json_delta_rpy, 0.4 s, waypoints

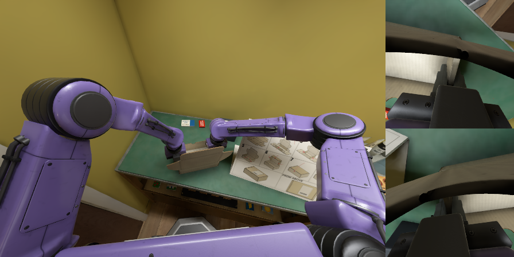R 464 -154 891, 0 -2 -100, -13 99 -2, 13. L 442 44 889, 1 -3 -100, -13 99 -3, 15. Base. Head -5 50. Camera 125 -7 1517, 64 -6 -77, -9 -100 0

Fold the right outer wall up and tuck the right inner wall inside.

{"right": {"position": {"x": -0.4, "y": -0.2, "z": -3.1}, "rotation": {"roll": -0.4, "pitch": 0.1, "yaw": 0.0}, "grip": 0.09}, "left": {"position": {"x": 0.5, "y": 3.4, "z": -5.6}, "rotation": {"roll": 1.3, "pitch": 0.4, "yaw": 0.0}, "grip": 0.08}}
